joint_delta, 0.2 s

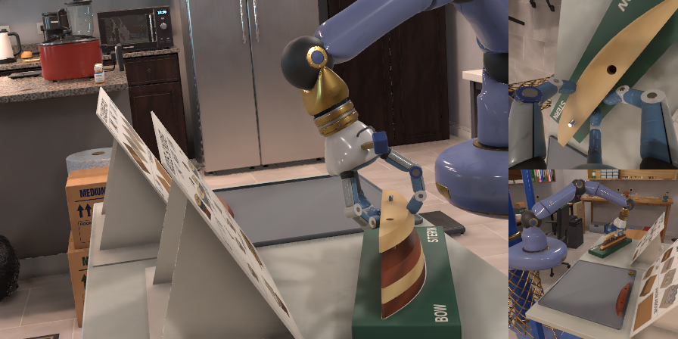R joints -52 55 -32 66 45 84 33, 446 388 106, -37 17 -91, 87 -26 -41, 37, tips 0 -36 139, 16 15 131, -17 14 130. Torso joints 532. Base. Camera 780 1427 441, -14 -97 -22, -98 16 -9

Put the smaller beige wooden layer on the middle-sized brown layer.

R500501501500500499500485t500512496i499494498m501495499
